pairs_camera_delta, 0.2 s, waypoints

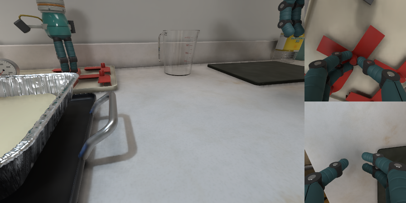R 289 -137 268, 0 89 45, -14 -44 88, 24, tips 0 -21 145, 12 20 146, -12 20 146. L -252 -92 428, -2 90 45, -66 -34 67, 7, tips 0 11 146, 12 -14 147, -12 -11 147. Base. Head 0 26. Camera 139, 0 -90 -43

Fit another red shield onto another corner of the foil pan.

R: position x=-8 y=+10 z=-27 rotation rx=-0.6 ry=+0.5 rz=+0.5 grip=+1 thumb thumb_x=+0 thumb_y=-1 thumb_z=+0 index index_x=+0 index_y=-1 index_z=-1 middle middle_x=+0 middle_y=+0 middle_z=+0 | L: position x=+0 y=-1 z=+0 rotation rx=+0.4 ry=+0.0 rz=+0.1 grip=-7 thumb thumb_x=+0 thumb_y=-10 thumb_z=-4 index index_x=+0 index_y=+6 index_z=-3 middle middle_x=+0 middle_y=+5 middle_z=-3 | base forward=+1 left=+0 turn_left=+0.0 | head pan=+0.1 tilt=+0.0
